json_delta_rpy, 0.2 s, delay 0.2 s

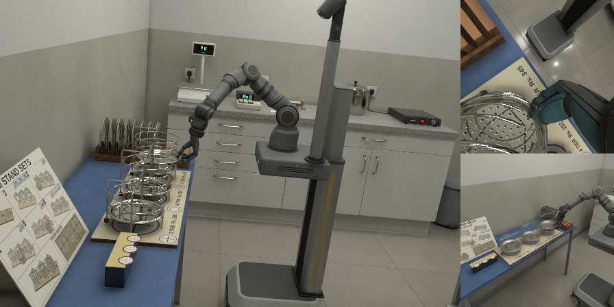R 521 226 928, 79 11 -61, -61 -4 -79, 0, tips 13 33 105, 19 45 105, 3 45 105. Base. Camera 412 2054 1511, -5 -96 -29, -99 2 10

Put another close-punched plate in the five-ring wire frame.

{"arm": {"position": {"x": 0.9, "y": -0.1, "z": -3.1}, "thumb": {"thumb_x": -1.4, "thumb_y": -17.3, "thumb_z": 8.1}, "index": {"index_x": 1.6, "index_y": 8.7, "index_z": 4.1}, "middle": {"middle_x": 0.1, "middle_y": 4.4, "middle_z": 2.7}}}
